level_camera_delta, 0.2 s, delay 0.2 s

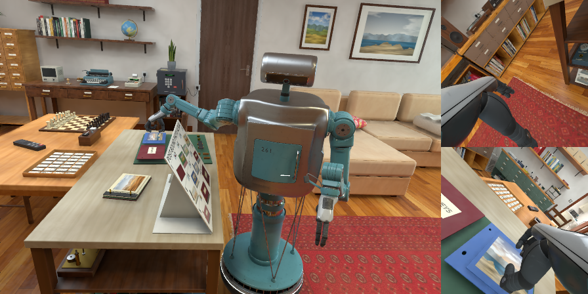R -359 533 1573, -1 100 -1, -99 -1 -16, 24, tips 16 20 106, 16 74 108, 6 44 74. L 399 629 843, 4 99 16, 26 -17 95, 96, tips 15 12 123, 21 -106 124, 4 -106 125. Base. Camera 1388, 2 36 93, 100 -6 0

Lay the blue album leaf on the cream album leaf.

R500500504501501499499t500500500i500500500m500500501 L500500500 B500500500
